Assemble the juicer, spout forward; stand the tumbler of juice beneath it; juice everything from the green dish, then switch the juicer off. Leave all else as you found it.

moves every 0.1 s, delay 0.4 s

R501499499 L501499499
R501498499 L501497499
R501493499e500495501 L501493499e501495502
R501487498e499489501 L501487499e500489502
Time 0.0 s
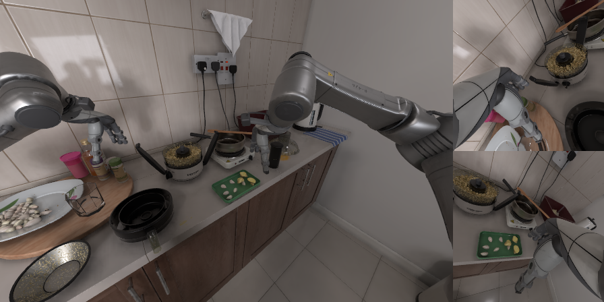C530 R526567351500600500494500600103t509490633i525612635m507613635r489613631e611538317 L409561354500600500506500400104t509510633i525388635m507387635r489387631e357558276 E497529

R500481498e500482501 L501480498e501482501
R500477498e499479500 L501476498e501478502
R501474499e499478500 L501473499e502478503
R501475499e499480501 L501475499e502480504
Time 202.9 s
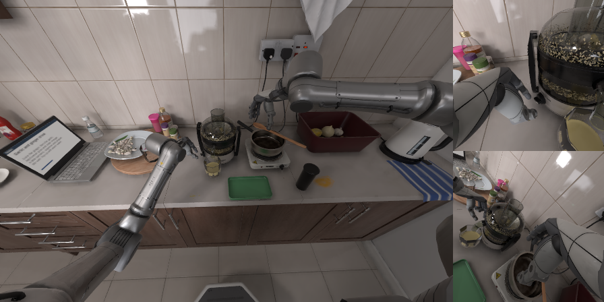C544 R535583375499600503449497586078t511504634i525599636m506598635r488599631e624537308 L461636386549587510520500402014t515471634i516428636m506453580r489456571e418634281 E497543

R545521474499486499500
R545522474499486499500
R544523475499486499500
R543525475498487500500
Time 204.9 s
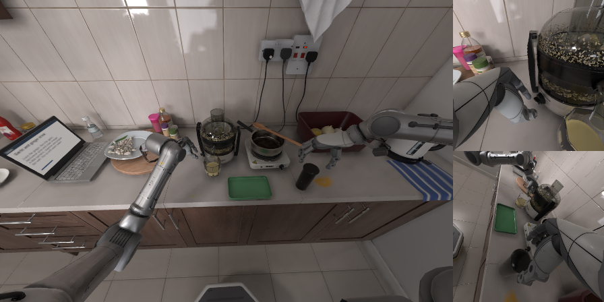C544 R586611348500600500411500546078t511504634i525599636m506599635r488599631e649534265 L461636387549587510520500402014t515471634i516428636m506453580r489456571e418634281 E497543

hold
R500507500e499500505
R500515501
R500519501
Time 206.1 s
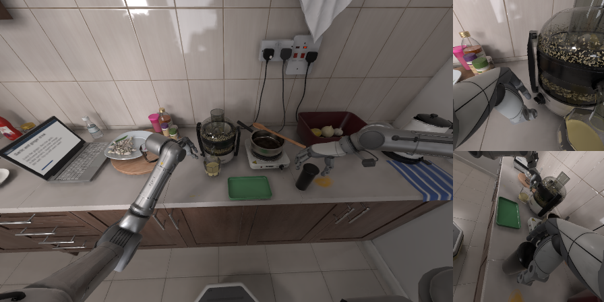C544 R586623348500600500411500546078t511504634i525599636m506599635r488599631e649537268 L461636387549587510520500402014t515471634i516428636m506453580r489456571e418634281 E497543

Rm500495500
Rt501504500i500496500m500495500r500494500
Rt501504500i500496500m500495500r500495500
Rt501504500i500496500m500495500r500495500
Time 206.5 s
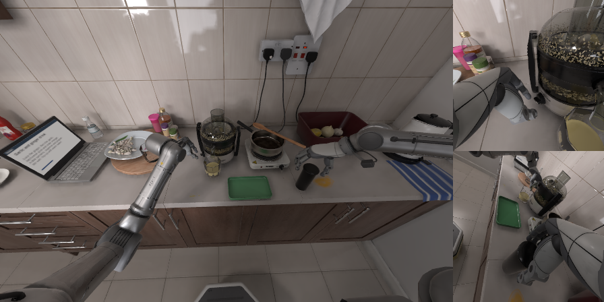C544 R586623349500600500411500546077t511504634i525598636m506597635r488598631e649538269 L461636387549587510520500402014t515471634i516428636m506453580r489456571e418634281 E497543

Rt501504500i500496500m500495500r500495500
Rt501504500i500495500m500495500r500495500
Rt501505500i500495500m500495500r500495500
Rt501504500i500495500m500495500r500495500
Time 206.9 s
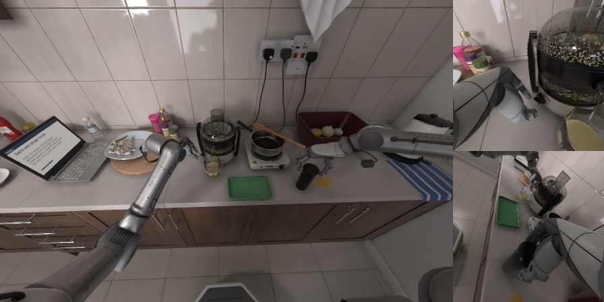C544 R586623349500600500411500546065t512510634i525592636m506590635r489590631e649538269 L461636387549587510520500402014t515471634i516428636m506453580r489456571e418634281 E497543

Rt501504500i500495500m500495500r500495500
Rt500499500i500495500m500501500r500495500
Ri500495500m500501500r500495500
Ri500494500r500496500
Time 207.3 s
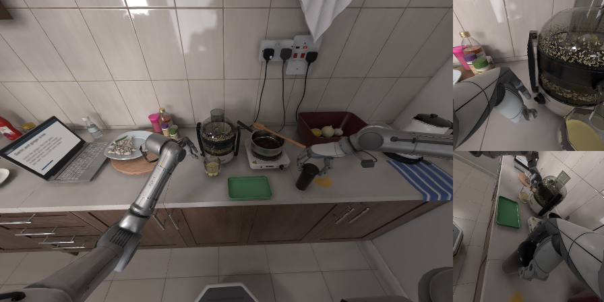C544 R586623349500600500411500546054t513515634i525586636m506584635r489584631e649538269 L461636387549587510520500402014t515471634i516428636m506453580r489456571e418634281 E497543

Rt501512499i500495499m500496499r500499500
Rt502524497i499491498m500493499
Rt503532493i499486496m500491498
Rt502528494i498484496
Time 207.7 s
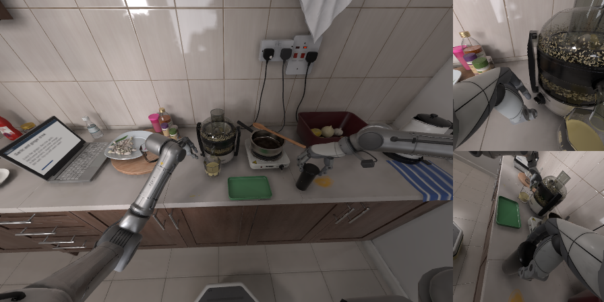C544 R586623349500600500411500546053t513514634i525581636m506584635r489577631e649538269 L461636387549587510520500402014t515471634i516428636m506453580r489456571e418634281 E497543

Rt502528494i498481496m500488498r500498500
Rt502527494m500488497
Rt502527494
Rt502528494
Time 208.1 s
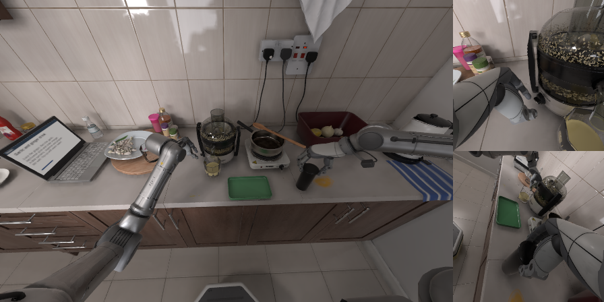C544 R586623349500600500411500546047t513519634i525582635m506583635r489577631e649538269 L461636387549587510520500402014t515471634i516428636m506453580r489456571e418634281 E497543

Rt502528494
Rt502528493
Rt502528493
Rt502528494
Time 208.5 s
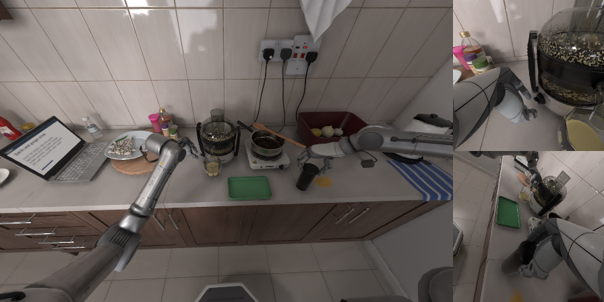C544 R586623349500600500411500546047t513519634i525581635m506583635r489575631e649538269 L461636387549587510520500402014t515471634i516428636m506453580r489456571e418634281 E497543

Rt502528494
Rt502528494
Rt502528494
Rt502528494
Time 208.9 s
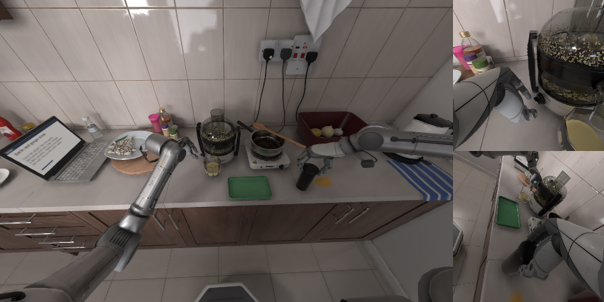C544 R586623349500600500411500546047t513519634i525581635m506583635r489575631e649538269 L461636387549587510520500402014t515471634i516428636m506453580r489456571e418634281 E497543

Rt502528494
Rt502528493
Rt501528493
Rt501528494
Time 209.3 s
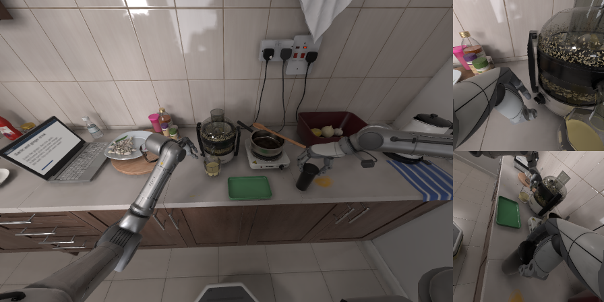C544 R586623349500600500411500546047t513519634i525581635m506583635r489575631e649538269 L461636387549587510520500402014t515471634i516428636m506453580r489456571e418634281 E497543

R498493499t501528494
R496482500t501528494
R490470504t501528494
R479462510t501528494
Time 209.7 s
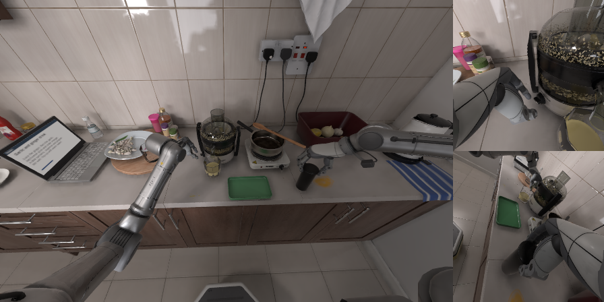C544 R586623349500600500411500546047t513519634i525581635m506583635r489575631e649538269 L461636387549587510520500402014t515471634i516428636m506453580r489456571e418634281 E497543

R470460514t501528494
R466461517t501528493
R464461518t501528493
R463462519t501528494e486497531
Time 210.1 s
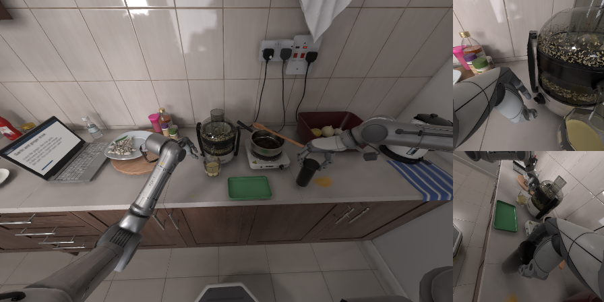C544 R584615350500600500411500546047t513518634i525581635m506583635r489575631e648536268 L461636387549587510520500402014t515471634i516428636m506453580r489456571e418634281 E497543

R463463518t501528494e483495533
R461463518t501528494
R461465519t501528494
R460466519t501528494
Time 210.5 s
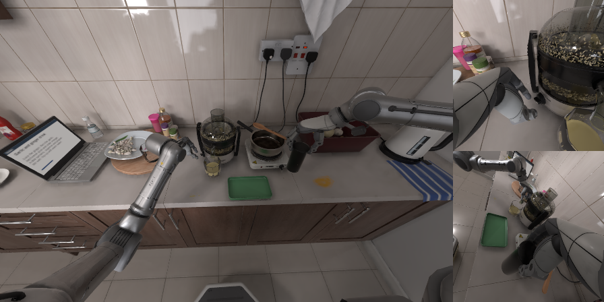C544 R570599358500600500411500546047t513519634i525581635m506583635r489575631e645535277 L461637387549587510520500402014t515471634i516428636m506453580r489456571e418634281 E497543

R460466519t501528494
R459466519t501528494
R459467519t501528494e468489533
R459468520t501528494
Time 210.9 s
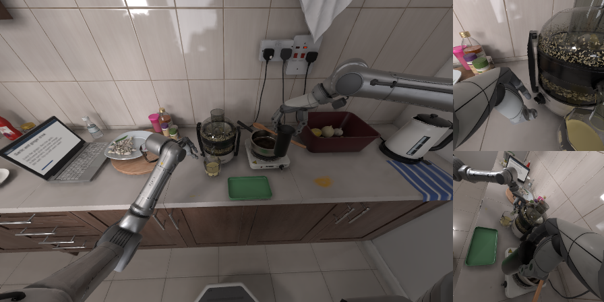C544 R554584366500600500411500546047t513519634i525581635m506583635r489575631e638533290 L461636387549587510520500402014t515471634i516428636m506453580r489456571e418634281 E497543

R458469520t501528494
R458470520t501528494
R457471520t501528494
R457473520t501528494
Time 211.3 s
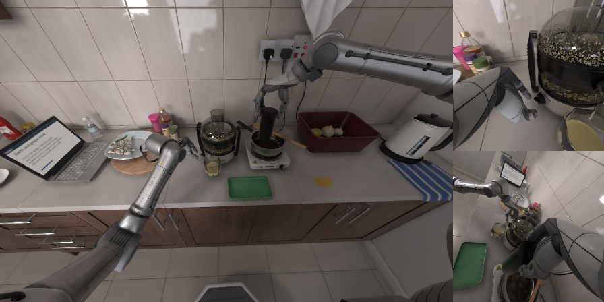C544 R537570375500600499411500546047t513518634i525581635m506583635r489575631e626529304 L461636386549587510520500402014t515471634i516428636m506453580r489456571e418634281 E497543

R456474520t501528494e453488523
R455475521t501528494e450489521
R454478521t501528494e446491520
R455484521t501528494e445494517
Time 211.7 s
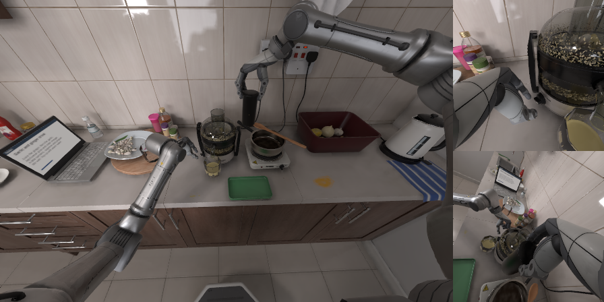C544 R519558384500600499411501546047t513518634i525581635m506583635r489575631e610525316 L461636386549587510520500402014t515471634i516428636m506453580r489456571e418634281 E497543

R460493518t501528494e450498514
R471505512t501528494e466505510
R485511506t500528494e483508506
R496508502t500528494
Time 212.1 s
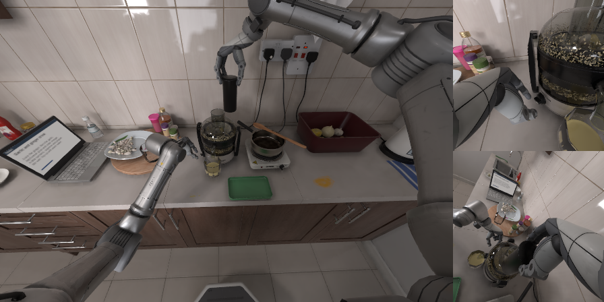C544 R500549393500600499411501546047t513518634i525581635m506583635r489575631e589520325 L461636386549587510520500402014t515471634i516428636m506453580r489456571e418634281 E497543

Rt500528494
Rt500528494
Rt500528493
R500499499501500500500t500528493
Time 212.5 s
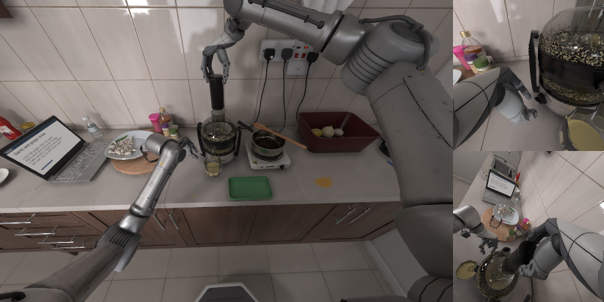C544 R490551398501600499411501546047t513518634i525581635m506583635r489575631e575520329 L461637386549587510520500402014t515471634i516428636m506453580r489456571e419634281 E497543

Rt500528494
R501499498t500528494
Rt500528494
Rt500528494
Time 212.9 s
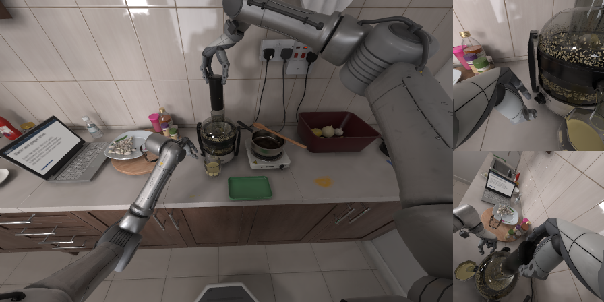C544 R490551399500600500411500546047t513519634i525581635m506583635r489575631e575520329 L461636386549587510520500402014t515471634i516428636m506453580r489456571e418634281 E497543

Rt500528494
Rt500528494
Rt500528494
Rt500528494
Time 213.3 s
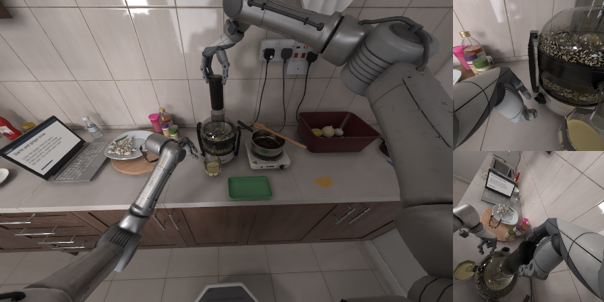C544 R490551399500600501411500546047t513518634i525581635m506583635r489575631e575520329 L461636386549587510520500402014t515471634i516428636m506453580r489456571e418634281 E497543

Rt500528494
Rt500528494
Rt500528494
Rt500528494
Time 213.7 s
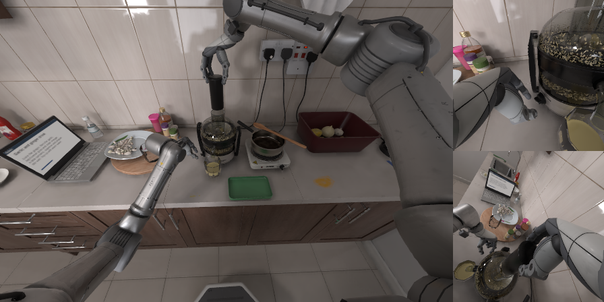C544 R490551399500600501411500546047t513518634i525581635m506583635r489575631e575520329 L461636386549587510520500402014t515471634i516428636m506453580r489456571e418634281 E497543

Rt500528494
Rt500528494
Rt500528494
Rt500528494
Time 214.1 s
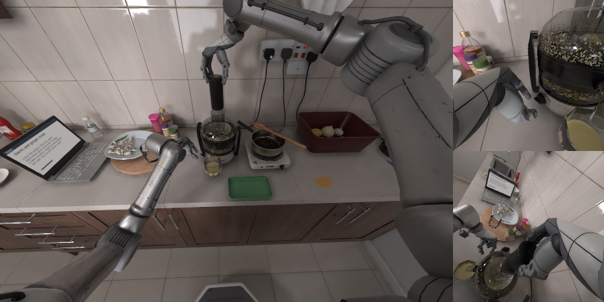C544 R490551399500600501411500546047t513518634i525581635m506583635r489575631e575520329 L461636386549587510520500402014t515471634i516428636m506453580r489456571e418634281 E497543

Rt500528494
Rt500528494
Rt500528494
Rt500528494
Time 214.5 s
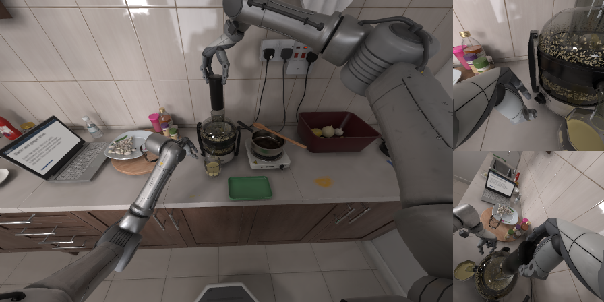C544 R490551399500600501411500546047t513518634i525581635m506583635r489575631e575520329 L461636386549587510520500402014t515471634i516428636m506453580r489456571e418634281 E497543

Rt500528494
Rt500528494
Rt499528494
Rt499528494
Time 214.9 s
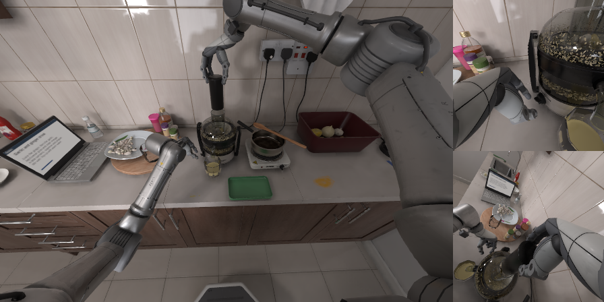C544 R490551399500600501411500546047t513518634i525581635m506583635r489575631e575520329 L461636386549587510520500402014t515471634i516428636m506453580r489456571e418634281 E497543

Rt499528494
Rt499528493
Rt499528493
Rt499528494
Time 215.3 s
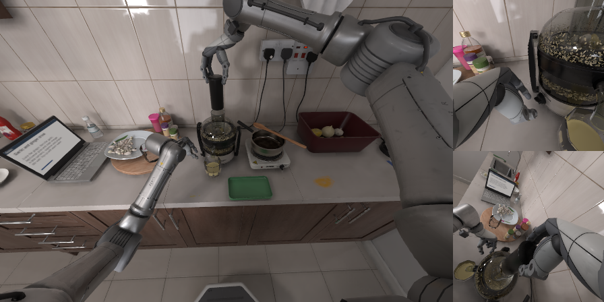C544 R490551399500600501411500546047t513518634i525581635m506583635r489575631e575520329 L461636386549587510520500402014t515471634i516428636m506453580r489456571e418634281 E497543

Rt499528494
Rt499528494
Rt499528494
Rt499528494
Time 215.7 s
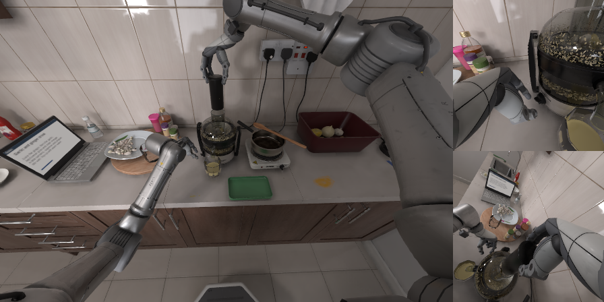C544 R490551399500600501411500546047t513519634i525581635m506583635r489575631e575520329 L461636386549587510520500402014t515471634i516428636m506453580r489456571e418634281 E497543

Rt499528494
Rt499528494
Rt499528494
Rt499528494
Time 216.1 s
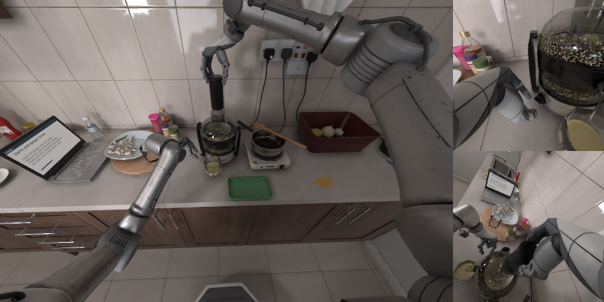C544 R490551399500600501411500546047t513518634i525581635m506583635r489575631e575520329 L461636386549587510520500402014t515471634i516428636m506453580r489456571e418634281 E497543

Rt499528494
Rt499528493
Rt499528493
R501501499500500501500t499528494
